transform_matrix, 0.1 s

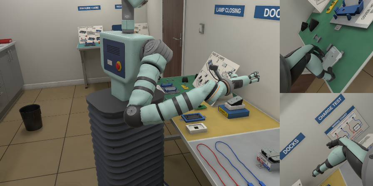R 229 -513 362, 86 51 5, 51 -86 5, 81, tips 13 -10 103, 18 89 104, 3 90 105. L 535 470 2, -14 9 -99, -82 55 17, 26, tips 13 -13 90, 13 -67 91, 5 -37 59. Base. Camera -588 -999 652, 51 77 -38, 83 -56 -4
right matrix: -0.064 0.509 0.858 0.229 0.017 -0.859 0.511 -0.513 0.998 0.047 0.047 0.362; gripper: 0.081; thumb: 0.013 -0.010 0.103; index: 0.018 0.089 0.104; middle: 0.003 0.090 0.105
left matrix: -0.557 -0.819 -0.139 0.535 -0.831 0.549 0.093 0.470 0.000 0.168 -0.986 0.002; gripper: 0.026; thumb: 0.013 -0.013 0.090; index: 0.013 -0.067 0.091; middle: 0.005 -0.037 0.059
base: 0.000 0.000 0.000

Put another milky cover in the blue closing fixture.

right matrix: -0.065 0.509 0.858 0.229 0.016 -0.859 0.511 -0.513 0.998 0.047 0.047 0.362
left matrix: -0.557 -0.819 -0.140 0.540 -0.831 0.548 0.096 0.480 -0.002 0.170 -0.985 0.002; gripper: 0.011; thumb: 0.013 -0.017 0.090; index: 0.013 -0.063 0.090; middle: 0.005 -0.037 0.057
